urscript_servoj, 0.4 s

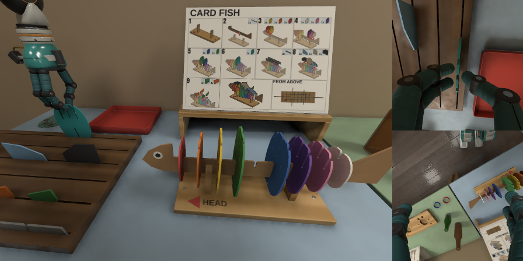R joints -18 147 61 98 -36 97 139, 316 -196 485, 0 0 -100, 0 100 0, 126, tips 0 -75 146, 12 74 147, -12 74 147. L joints 52 101 -69 88 -74 69 26, 345 578 114, -5 -3 -100, 89 45 -6, 10, tips 0 14 145, 12 -13 146, -12 -13 147. Torso joints 487. Base. Head 32 32. Camera 184 47 284, 72 44 -53, 52 -85 0
servoj([-0.3079, 2.5580, 1.0620, 1.7033, -0.6361, 1.6927, 2.4187]) # right
rq_move(0) # right
set_thumb([0.000, -0.075, 0.146]) # right
set_index([0.012, 0.074, 0.147]) # right
set_middle([-0.012, 0.074, 0.147]) # right
servoj([0.9117, 1.7560, -1.2031, 1.5402, -1.2918, 1.2049, 0.4478]) # left
rq_move(235) # left
set_thumb([0.000, 0.014, 0.145]) # left
set_index([0.012, -0.013, 0.146]) # left
set_middle([-0.012, -0.013, 0.147]) # left
set_torso([0.487])
set_base([0.000, 0.000, 0.0000])
set_head([0.5523, 0.5596])

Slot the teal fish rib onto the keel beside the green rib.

servoj([0.9046, 1.7496, -1.2061, 1.5380, -1.2953, 1.1934, 0.4481]) # left
rq_move(238) # left
set_thumb([0.000, 0.012, 0.145]) # left
set_index([0.012, -0.010, 0.146]) # left
set_middle([-0.012, -0.010, 0.147]) # left
set_base([0.000, 0.000, 0.0001])
set_head([0.5502, 0.5584])
